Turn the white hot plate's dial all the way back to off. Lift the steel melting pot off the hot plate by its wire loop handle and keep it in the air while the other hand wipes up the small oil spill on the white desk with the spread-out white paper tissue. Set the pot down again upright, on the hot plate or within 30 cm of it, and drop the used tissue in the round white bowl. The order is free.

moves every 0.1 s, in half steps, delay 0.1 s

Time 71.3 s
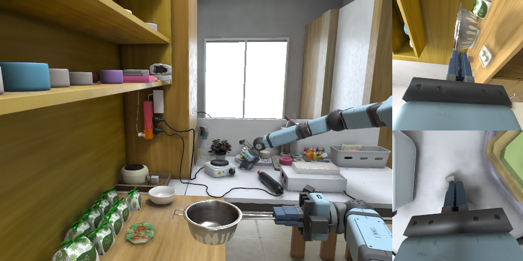C511 R571631630459584536565500576002e667552566 L547580395400503509503600500004e563569296

R536504464
R505504472
R468504482e477504498
R447504489
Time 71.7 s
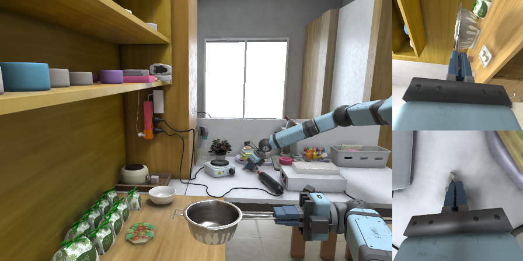C511 R575631623459584536565500576002e675547568 L547580395400503509503600500004e563569296

R457504494
hold
hold
R499504502
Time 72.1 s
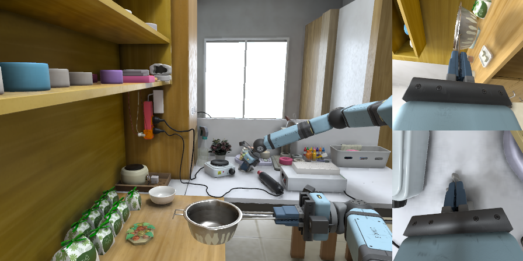C511 R569631622459584536565500576002e669549567 L547580395400503509503600500004e563569296

hold
hold
R480504515
R463504528
